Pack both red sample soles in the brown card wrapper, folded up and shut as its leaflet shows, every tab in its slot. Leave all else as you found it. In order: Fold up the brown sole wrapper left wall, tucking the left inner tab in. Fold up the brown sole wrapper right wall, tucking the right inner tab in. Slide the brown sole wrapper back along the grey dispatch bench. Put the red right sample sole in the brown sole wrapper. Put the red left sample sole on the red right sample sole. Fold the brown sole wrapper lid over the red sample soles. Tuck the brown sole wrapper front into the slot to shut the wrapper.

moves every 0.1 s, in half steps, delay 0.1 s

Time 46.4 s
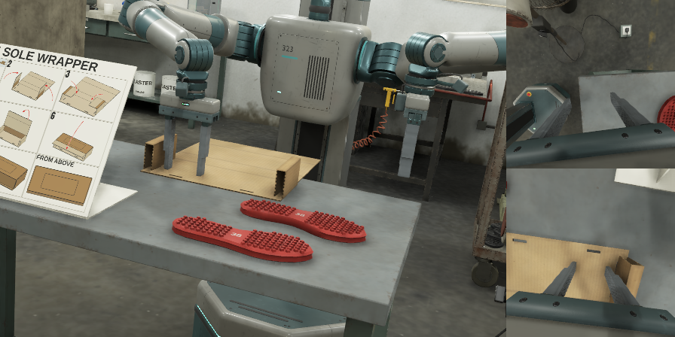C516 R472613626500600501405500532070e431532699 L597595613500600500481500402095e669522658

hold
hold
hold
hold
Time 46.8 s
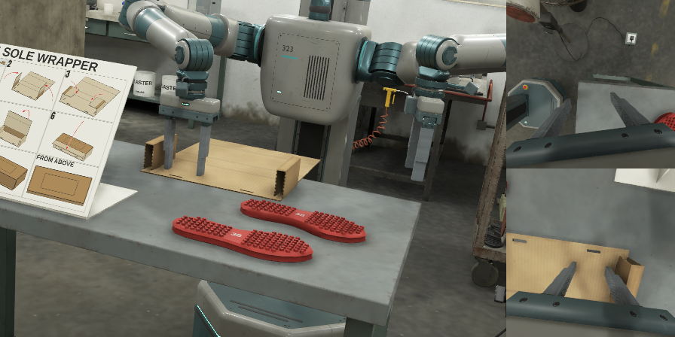C516 R472613626500600501405500532070e431532699 L600595611500600500491500400095e671523659

hold
L496498502
L496496502
hold
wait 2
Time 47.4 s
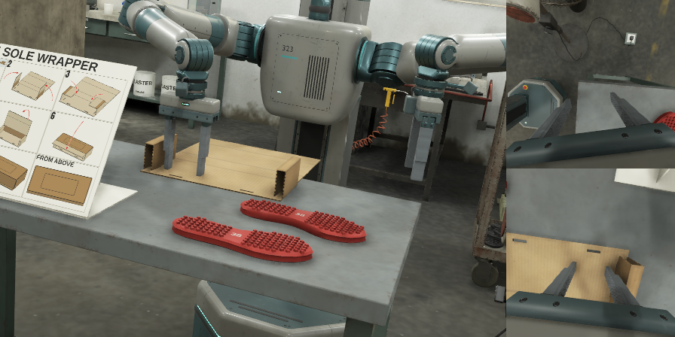C516 R472613626500600501405500532070e431532699 L600595611500600500490500400095e671523658

hold
R500512500
R503512501 B502500498
R507512501 B504500496
R510512504500500500500 B505501495
R513514505500498500500 B506501494
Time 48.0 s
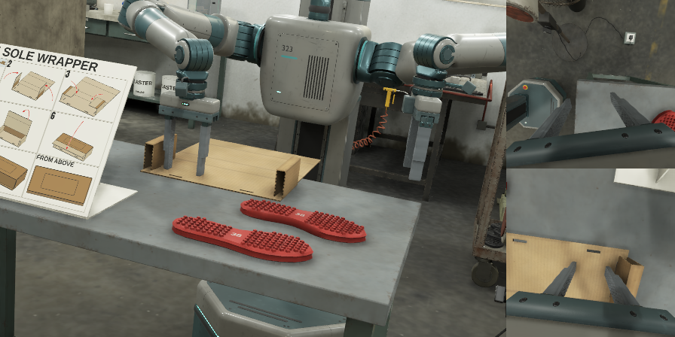C516 R472613626500600500405500532070e430532699 L599595610500600500490500401095e670523657

R519514509 B508501493
R524512510500496500500 B509501491
R526512511500496500500 B510501490
R529512512500496500500 B511501489
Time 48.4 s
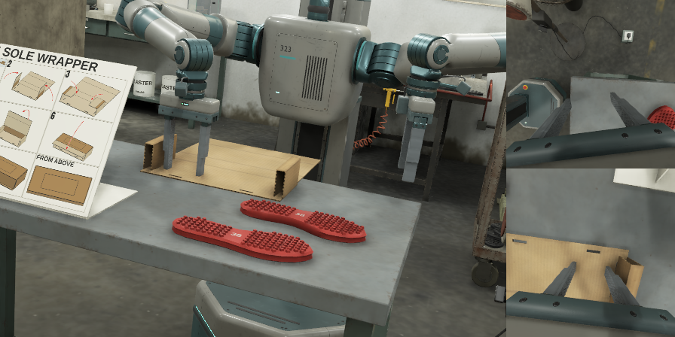C516 R472613626500600500405500532070e429532698 L594595606500600500487500401095e667523652

R531512513500494500500 B513502488
R534512514500494500500 B514502487
R537512515500494500500 B514502486
R540512518500494500500e513498490 B515502485
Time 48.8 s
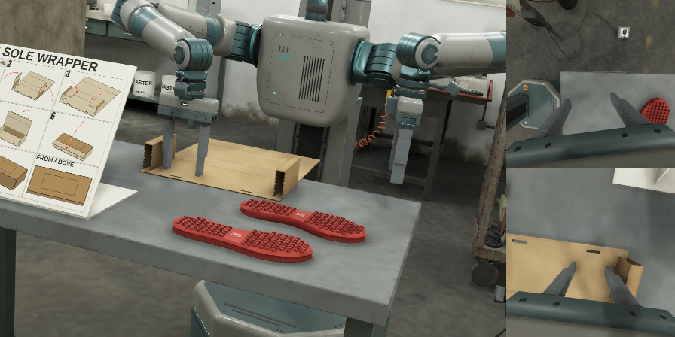C516 R472613625500600500405500532070e426531696 L586595599500600500483500401095e659523641

R543512519500494500500e515498489 B516502484
R545512520500494500500e515498489 B517502484
R545512520500492500500e516502487 B517502484
R547512519500492500500e516504487 B517502483
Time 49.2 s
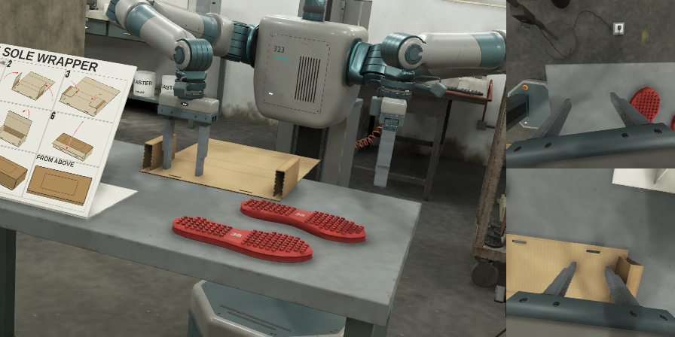C516 R472613625500600500406500533070e424529694 L577595592500600500479500402095e653523632

R547512519500492500500e519504483 B517502483
R548512521500492500500 B517502483
R548512521500492500500 B518502483
R548512521500492500500 B518502483
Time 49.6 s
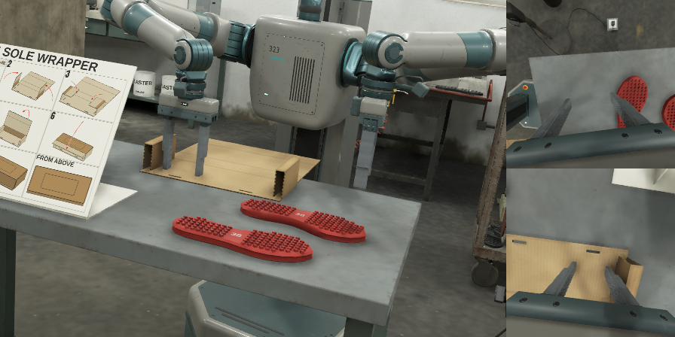C516 R472613625500600500406500533070e421528691 L566595584500600500475500403095e644523621

R545512520502492499500 B517502483
R544512518500492500500 B516502483
R545512520500492500500 B516502484
R543512521500492500500 B516502485
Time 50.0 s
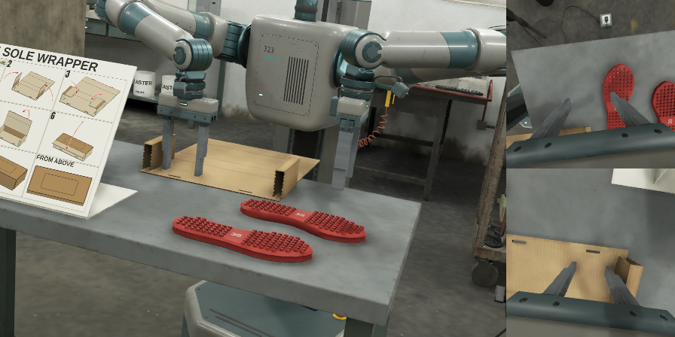C516 R471613625500600500406500533070e417527688 L553595576500600500469500405095e632523607

R541512520 B515501486
R538512519500494500500 B514501486
R536512518500494500500 B513502487
R533512517500494500500 B512502488
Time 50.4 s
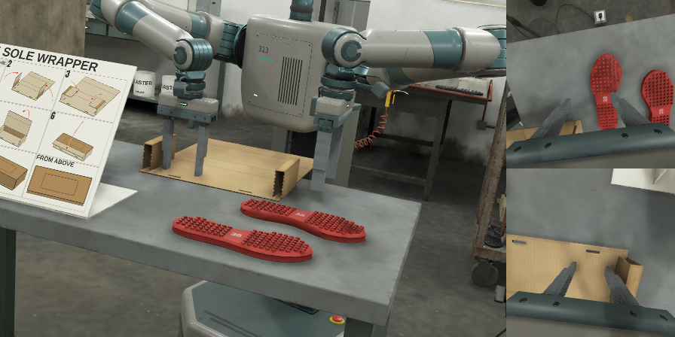C516 R471613625500600500406500533070e415527686 L544595571500600500466500406095e625523601

R530512515502494499500 B511501489
R527512513 B510501491
R522512512500496500500 B508501492
R518512512500496500500 B507501493
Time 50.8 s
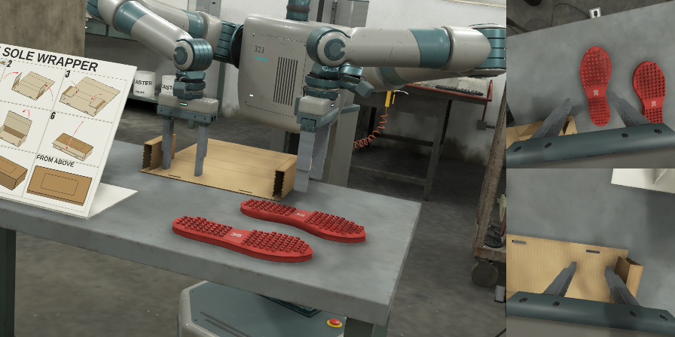C516 R471613625500600500406500533070e413526684 L537595567500600500463500407095e618523594

R515512511 B506501494
R511512511 L499498503 B504501496
R508512508502498499500 B502500497
hold
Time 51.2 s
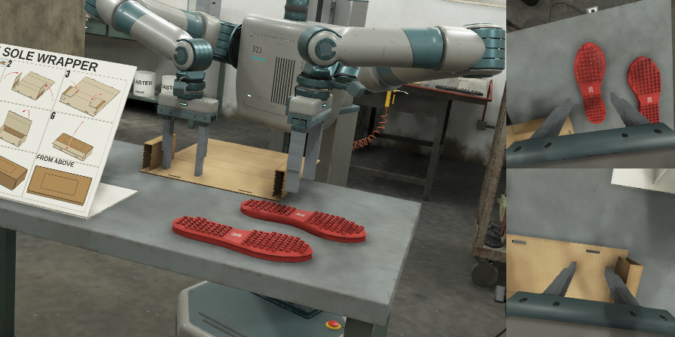C516 R471613625500600500406500533070e412526683 L533595565500600500462500408095e615523590

hold
hold
R499454503500500500500 L497522503
R499410503500500500497 L495546504
